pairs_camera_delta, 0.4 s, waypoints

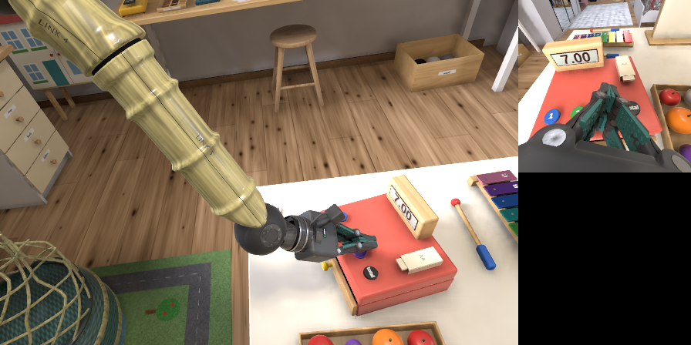R 202 141 639, 87 21 44, 2 89 -45, 0. Camera 697, -13 -70 -70

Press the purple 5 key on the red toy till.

position x=-15 y=-22 z=-25 rotation rx=-0.1 ry=+0.1 rz=-0.1 grip=+1
